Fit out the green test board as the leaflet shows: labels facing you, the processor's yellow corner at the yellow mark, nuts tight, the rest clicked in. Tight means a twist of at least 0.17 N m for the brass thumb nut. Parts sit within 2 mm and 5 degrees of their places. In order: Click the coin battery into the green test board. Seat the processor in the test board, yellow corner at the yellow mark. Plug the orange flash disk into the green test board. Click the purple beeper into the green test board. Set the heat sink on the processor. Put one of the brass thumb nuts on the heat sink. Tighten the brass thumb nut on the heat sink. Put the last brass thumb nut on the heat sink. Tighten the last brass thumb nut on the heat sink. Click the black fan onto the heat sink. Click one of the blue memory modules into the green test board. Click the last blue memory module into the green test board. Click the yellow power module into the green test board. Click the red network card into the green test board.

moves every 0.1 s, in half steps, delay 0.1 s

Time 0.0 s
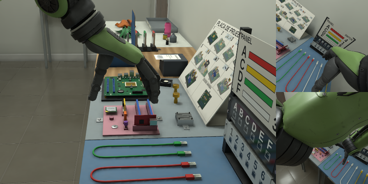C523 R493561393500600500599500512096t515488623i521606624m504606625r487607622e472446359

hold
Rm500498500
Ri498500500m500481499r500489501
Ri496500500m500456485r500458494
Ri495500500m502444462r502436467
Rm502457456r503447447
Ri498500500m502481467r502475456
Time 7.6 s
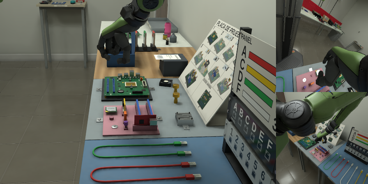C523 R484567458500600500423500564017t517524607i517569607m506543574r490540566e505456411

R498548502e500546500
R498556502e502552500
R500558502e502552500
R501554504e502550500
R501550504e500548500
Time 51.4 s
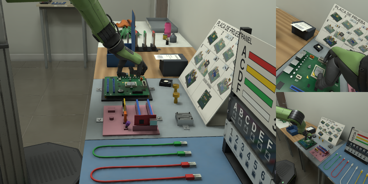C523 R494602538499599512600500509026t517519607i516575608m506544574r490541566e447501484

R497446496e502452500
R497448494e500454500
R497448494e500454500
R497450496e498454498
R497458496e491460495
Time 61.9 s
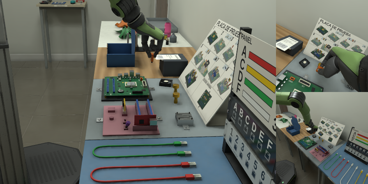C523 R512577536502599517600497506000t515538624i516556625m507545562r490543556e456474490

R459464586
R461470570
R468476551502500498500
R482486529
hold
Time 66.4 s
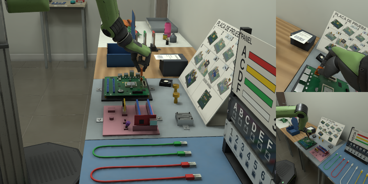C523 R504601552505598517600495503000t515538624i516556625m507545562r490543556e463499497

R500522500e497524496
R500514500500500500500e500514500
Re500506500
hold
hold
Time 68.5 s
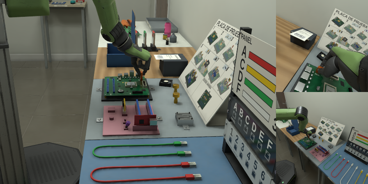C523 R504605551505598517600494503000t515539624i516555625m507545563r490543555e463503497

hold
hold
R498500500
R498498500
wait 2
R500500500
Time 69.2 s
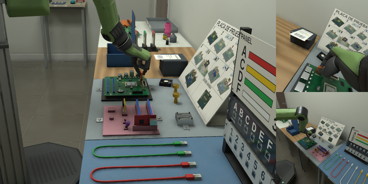C523 R504605551505598517600494503000t515539624i516555625m507545563r490543555e462503497

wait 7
Rt504524490i505476489m500500499
Rt501509497i501490497m500500499
Rt500499500i500501500m500500501
Rt500498500i500502500m500500501
Rt500497500i500503500
Rt501496500i500503500
Rt500494500i499505500m500498503r500498504
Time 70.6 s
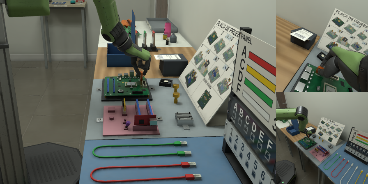C523 R504605552505598517600494503001t515536624i516558626m507545564r490543555e463503497

Rm500500504r500497506
Rt500497500m500499507r500497507
Rr500499506
Rm499501504r500500505
Rm500500502
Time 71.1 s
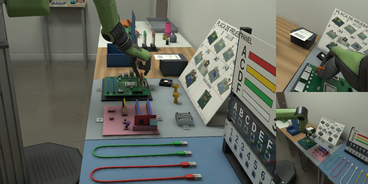C523 R504605551505598517600494503008t515531624i515563626m507544571r490540564e463503497

Rm500500502
hold
Rm500500502
hold
R500490500e500490500
R500474500e500474500
R500458500e498460498
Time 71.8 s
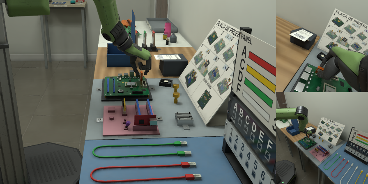C523 R504603552505598517600494503008t515531624i515563626m507544574r490540566e463500497

R500448500e495456495
R500444500e495456495
R500450500e498454498
R498464500e503460504
R500482500e503478504
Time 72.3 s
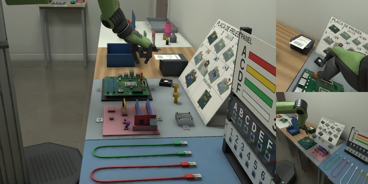C523 R504591552505598518600494503008t515531624i515563626m507544574r490540566e462489497

R500496500
hold
hold
hold
R510512487496492501500t500497500i500503500
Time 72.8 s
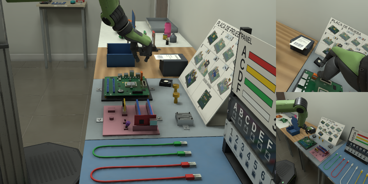C523 R504590551505598517600494503008t515531624i515563626m507544574r490540566e463488497

R520524469492482503500
R532536449489474506500t500497500
R534540435487468506500
R534538425484464504500m500499500
R530532419486462504500
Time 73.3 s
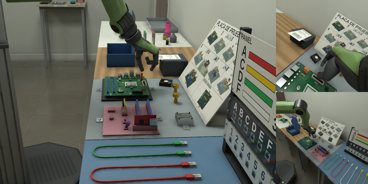C523 R511599538498600508596500527013t515527624i515566626m507544574r490540566e460492493

R525526414488462502500
R518522409488462502500
R512516406490462501500
R505510402490462499500
R499504401492462499500
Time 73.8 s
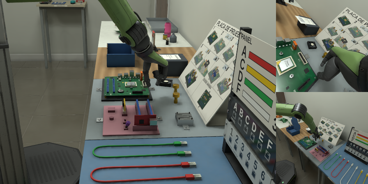C523 R515604514496600497582505557012t515527624i515566626m507543574r490540566e455497489

R493498398492462497500
R486492397494462497500
R478486398496462497500
R472480399495462495500
R465474400497462492500
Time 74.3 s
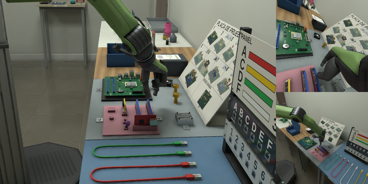C523 R511601487502600491558506581012t515527624i515566626m507543574r490540566e450502486

R457468403497462492500
R451464406499462490500
R446458410499462490500
R441456417501464490500
R447458434501470492500
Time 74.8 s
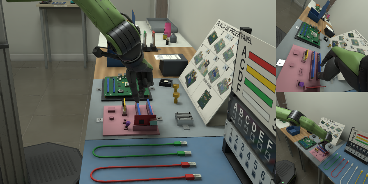C523 R499591463514599493528503596012t515527624i515566626m507543574r490540566e444505482

R457466453501478494500
R477480477501486496500
hold
hold
hold
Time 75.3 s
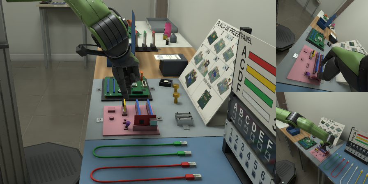C523 R493587457518598495518501598012t515527624i515566626m507543574r490540566e442507481

hold
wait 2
R500504500e502506502
R500516500e502518502
R500532500e502534500
R502548500e500542500
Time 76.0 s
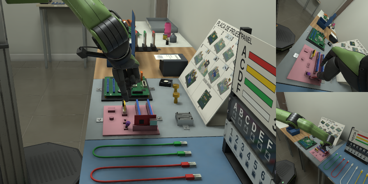C523 R493590457518598495518501598012t515527624i515566626m507543574r490540566e442510482

R502558498e498548500
R500558498e498548500
R500550500e500548500
R502542500e502546502
R502530500e504540501
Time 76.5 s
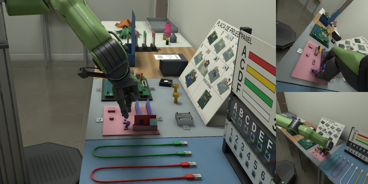C523 R493604457518598495518502598012t515527624i515566626m507543574r490540566e442523481

hold
hold
R500498500
hold
hold
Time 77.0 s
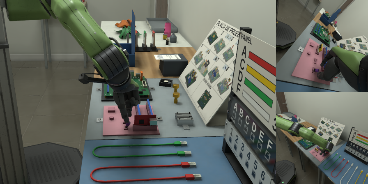C523 R493605457518598495518501598012t515527624i515566626m507543574r490540566e442526482

hold
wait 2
R502486500504504501500
R504476499508508503500
R502480500
R500492500
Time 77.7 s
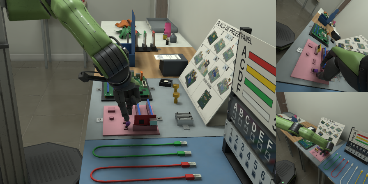C523 R494603456517599498522498598012t515527624i515566626m507543574r490540566e442526482

hold
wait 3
R500502500
R500504500
R500506500e500508500
R500506500
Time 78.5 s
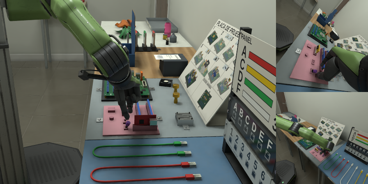C523 R494603456517599498522498598012t515527624i515566626m507543574r490540566e442526482

R500506500
R500506500e500508500
R498510500e500512500
R500510500e500512500
R500508500e500508500
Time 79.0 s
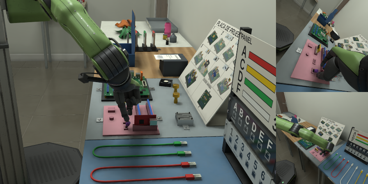C523 R494605456517599498522498598012t515527624i515566626m507543574r490540566e442529482

R500508500e500510500
R500510500e500510500
R500510500e500512500
R500510502e500510500
R500510502e500510500
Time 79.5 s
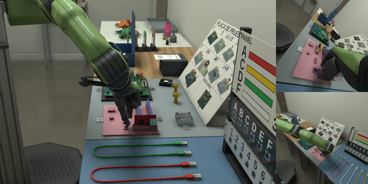C523 R494607456516599498522498598012t515527624i515566626m507543574r490540566e442531482

R500510500e500510500
R500510500e500510500
R500508500e500508500
R500506500e500508500
R500506500
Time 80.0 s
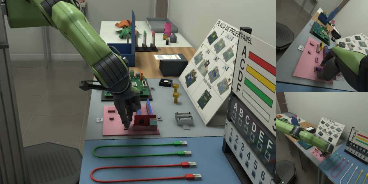C523 R494610456517599498522498598012t515527624i515566626m507543574r490540566e442534482

R500506500
hold
R498504500
Re500506500
hold
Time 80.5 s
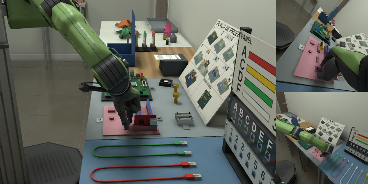C523 R494611456517599498522498598012t515527624i515566626m507543574r490540566e442534482

hold
hold
R500500502
hold
Rt500503500i500496500
Rt500505500i500494500
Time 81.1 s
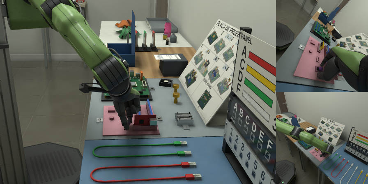C523 R494611456517599498522498598012t515528624i515565626m507543574r490540566e442535482

Ri500494500
Rt500504500i501493500
Rt500504500i501494500
Rt500504500i501493500
Rt500500499i500497499
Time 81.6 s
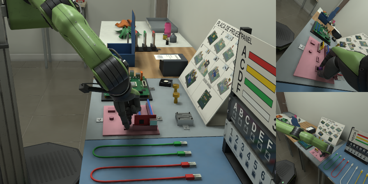C523 R494611456517599498522498598002t515533625i516558627m507543574r490540566e442535482

Rt500504498i501492497m500500499r500500499
Rt501510497i502488495m500500497r500500497
Rt501514496i502487495
Rm500500497r500500497
Ri502487495m500500497r500500497
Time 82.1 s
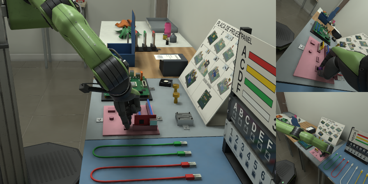C523 R494611457517599498522498598000t515534624i516555626m507543571r490540563e442535482

Rm500500497
Rm500500497r500500497
Rm500500497r500501497
hold
R498498500m500500497r500501498
R494498501502500500500
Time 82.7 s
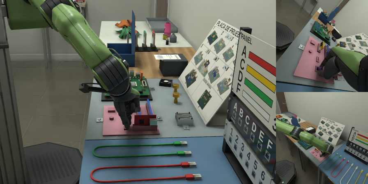C523 R494611457517599498522498598000t515534624i516555626m507544566r490541558e442535482

R492498501502500502500m500500497r500501498
R490498501502498502500
R490498501502498502500
R490498501t502512496m500501499r500501499
hold
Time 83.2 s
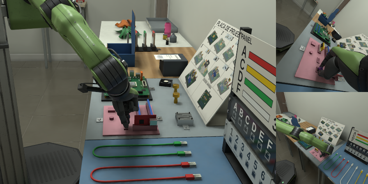C523 R492611457516599501521496598000t515539623i517550624m507544563r490542556e442535481

R498498500500500500500t501507498
Rt500497502i499503502m500499508r500498508
Rt500499502i500501502m499499512r500497511
Rt500501501
Rt500504501
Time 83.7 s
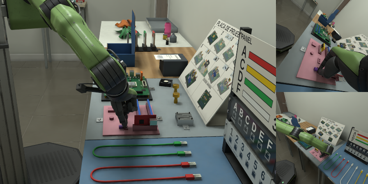C523 R491611457515599501521496598000t515537624i517552626m506543572r490540564e442535481

Rt500505500r500500501
Rt500503500i500498500
Rt501506498i501493498m500500499r500500499
Rt501504498i501494498m500500497r500500497
hold
